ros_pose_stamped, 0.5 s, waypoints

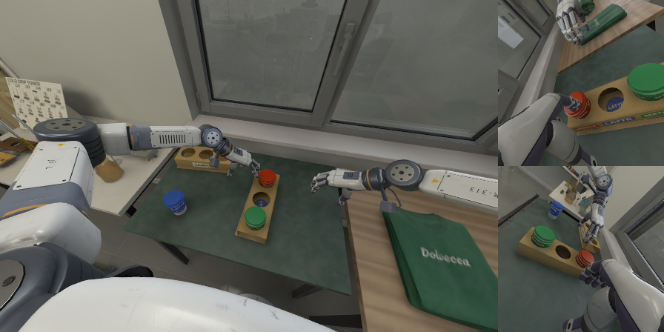R 505 -148 896, 3 13 -99, 26 96 14, 73, tips 15 3 125, 21 91 126, 4 91 125, -13 91 122, -27 93 108. L 541 172 861, 1 0 -100, -35 94 0, 96, tips 15 12 123, 24 -106 124, 7 -107 125, -10 -40 66, -22 -40 59. Base. Camera 126 23 1396, 65 19 -74, 28 -96 0
right_pose: {position: {x: 0.5053, y: -0.1485, z: 0.8957}, orientation: {x: 0.130, y: 0.989, z: 0.069, w: 0.009}}
right_gripper: {position: 0.0726}
right_thumb: {thumb_x: 0.0155, thumb_y: 0.0031, thumb_z: 0.1248}
right_index: {index_x: 0.0212, index_y: 0.0907, index_z: 0.1256}
right_middle: {middle_x: 0.0042, middle_y: 0.0908, middle_z: 0.1251}
right_ring: {ring_x: -0.0127, ring_y: 0.0911, ring_z: 0.1218}
right_little: {little_x: -0.0271, little_y: 0.0927, little_z: 0.1079}
left_pose: {position: {x: 0.5409, y: 0.1721, z: 0.8610}, orientation: {x: -0.176, y: 0.984, z: 0.000, w: 0.003}}
left_gripper: {position: 0.0960}
left_thumb: {thumb_x: 0.0154, thumb_y: 0.0123, thumb_z: 0.1229}
left_index: {index_x: 0.0238, index_y: -0.1063, index_z: 0.1241}
left_middle: {middle_x: 0.0066, middle_y: -0.1066, middle_z: 0.1253}
left_ring: {ring_x: -0.0100, ring_y: -0.0405, ring_z: 0.0661}
left_little: {little_x: -0.0217, little_y: -0.0396, little_z: 0.0586}
base: {forward: 0.0000, left: 0.0000, turn_left: 0.000}

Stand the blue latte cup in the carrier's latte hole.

right_pose: {position: {x: 0.5054, y: -0.1491, z: 0.8954}, orientation: {x: 0.131, y: 0.989, z: 0.068, w: 0.009}}
right_gripper: {position: 0.0725}
right_thumb: {thumb_x: 0.0155, thumb_y: 0.0029, thumb_z: 0.1248}
right_index: {index_x: 0.0212, index_y: 0.0909, index_z: 0.1258}
right_ring: {ring_x: -0.0127, ring_y: 0.0914, ring_z: 0.1212}
right_little: {little_x: -0.0271, little_y: 0.0928, little_z: 0.1081}
left_pose: {position: {x: 0.4316, y: 0.3446, z: 0.8567}, orientation: {x: -0.215, y: 0.977, z: 0.001, w: -0.001}}
left_gripper: {position: 0.0959}
left_index: {index_x: 0.0238, index_y: -0.1065, index_z: 0.1244}
left_middle: {middle_x: 0.0066, middle_y: -0.1072, middle_z: 0.1252}
left_ring: {ring_x: -0.0101, ring_y: -0.0405, ring_z: 0.0662}
left_little: {little_x: -0.0208, little_y: -0.0387, little_z: 0.0598}
base: {forward: 0.0000, left: 0.0001, turn_left: 0.000}
